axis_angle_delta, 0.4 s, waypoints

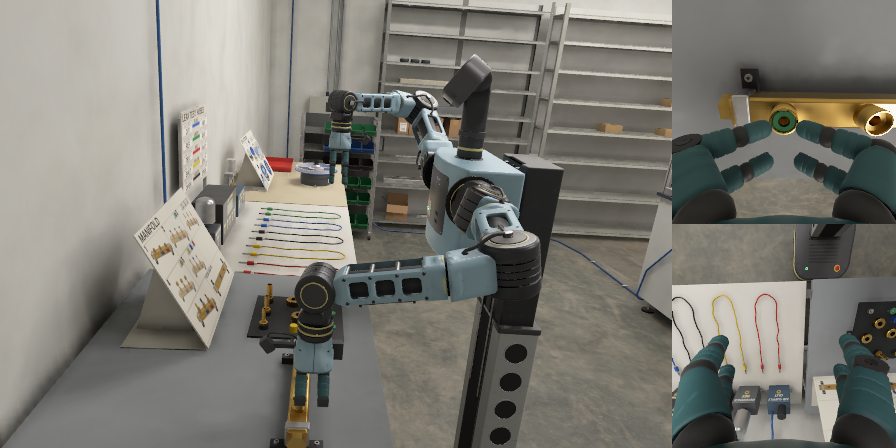R 363 -305 300, 0 0 -100, 0 100 0, 112, tips 19 -66 131, 19 66 131, -19 66 131, -19 -66 131. L 400 492 64, 0 0 -100, 3 -100 0, 20, tips 19 18 109, 19 -18 109, -19 -18 109, -19 18 109. Base. Camera 396 1271 639, -2 -95 -30, -100 0 7

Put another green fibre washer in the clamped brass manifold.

right position: 0.0 0.0 0.0
left position: -2.4 -15.5 1.0; rotation: 0.98 -0.19 0.09 0.1; gripper: 2.4; thumb: 0.0 0.2 0.0; index: 0.0 -0.2 0.0; middle: 0.0 -0.2 0.0; ring: 0.0 0.3 0.0
base: 0.0 0.0 0.0
